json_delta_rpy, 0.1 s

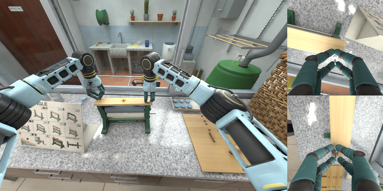R 550 -37 255, 1 0 -100, 100 1 1, 2, tips 19 -10 132, 19 9 131, -19 14 131, -19 -7 131. L 584 265 255, 0 -1 -100, -23 97 -1, 0, tips 19 5 129, 19 -8 131, -19 -6 130, -19 7 130. Base. Camera 140 -1 632, 76 -1 -65, -2 -100 0

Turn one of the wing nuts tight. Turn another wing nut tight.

{"right": {"rotation": {"roll": 0.0, "pitch": 0.1, "yaw": -12.5}, "grip": 0.00, "thumb": {"thumb_x": 0.0, "thumb_y": 10.1, "thumb_z": -9.1}, "index": {"index_x": 0.0, "index_y": -12.8, "index_z": -14.9}, "middle": {"middle_x": 0.0, "middle_y": -12.9, "middle_z": -14.4}, "ring": {"ring_x": 0.0, "ring_y": 12.8, "ring_z": -15.0}}, "left": {"position": {"x": 0.1, "y": -0.1, "z": -0.4}, "rotation": {"roll": -0.1, "pitch": -0.3, "yaw": -12.6}}}
